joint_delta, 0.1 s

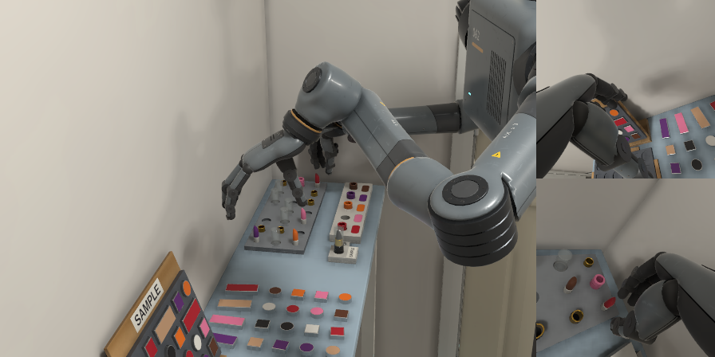R joints -29 28 8 115 -4 -72 69, 342 -526 63, 0 1 -100, 40 -92 -1, 27, tips 17 25 124, 25 69 124, 6 69 124, -13 40 66. L joints 49 54 -58 131 34 -90 79, 514 75 274, 0 0 -100, -100 0 0, 96, tips 17 13 122, 29 -106 123, 6 -107 125, -18 -107 121. Torso joints 822. Base. Camera 552 1168 821, -4 -91 -42, -100 6 -4

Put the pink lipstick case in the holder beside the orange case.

R582530494425521493497501t500500500i500500500m500500500r500500500 L499501500502500500500500 B500500500
